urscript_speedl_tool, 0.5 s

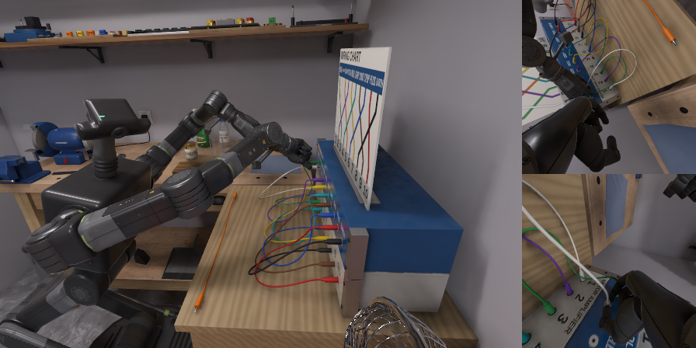R 162 369 867, 80 58 -13, 5 16 99, 1, tips 19 34 107, 19 56 108, 7 45 63, -10 43 56, -22 42 50. L -16 317 1047, 61 56 57, -48 -31 82, 12, tips 18 -28 107, 18 -66 108, 6 -44 74, -10 -40 66, -21 -39 60. Base. Camera 513, -2 41 91, 100 4 0

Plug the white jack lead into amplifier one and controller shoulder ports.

speedl(in_tool([-0.003, -0.005, 0.013, 0.00, 0.00, 0.00]), a=5) # right
rq_move(255) # right
set_thumb([0.002, 0.023, -0.018]) # right
set_index([0.006, -0.022, -0.020]) # right
set_middle([0.000, 0.000, 0.000]) # right
set_ring([0.000, 0.000, 0.000]) # right
set_little([0.000, 0.000, 0.000]) # right
speedl(in_tool([0.000, 0.000, 0.000, 0.00, 0.00, 0.00]), a=5) # left
rq_move(222) # left
set_thumb([0.000, 0.000, 0.000]) # left
set_index([0.000, 0.000, 0.000]) # left
set_middle([0.000, 0.000, 0.000]) # left
set_ring([0.000, 0.000, 0.000]) # left
set_little([0.000, 0.000, 0.000]) # left
set_base([0.000, 0.000, 0.000])
